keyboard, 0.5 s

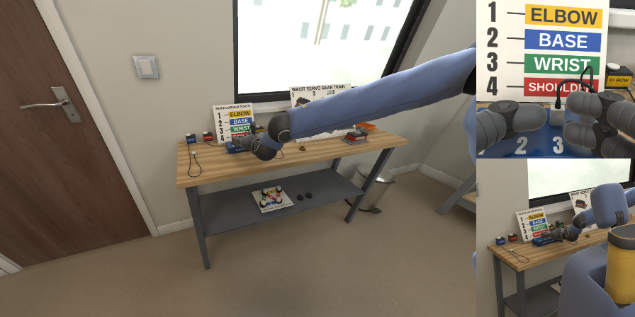R 37 328 713, -21 26 94, 98 -1 22, 15, tips 0 -20 159, 15 19 160, -15 18 160. Base. Head -2 32. Camera 397, 0 54 84, 100 0 0

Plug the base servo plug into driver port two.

> a28 r31 s57 k11 e6 j15 z11 thumb 0 -6 0 index 0 5 0 middle 0 6 0
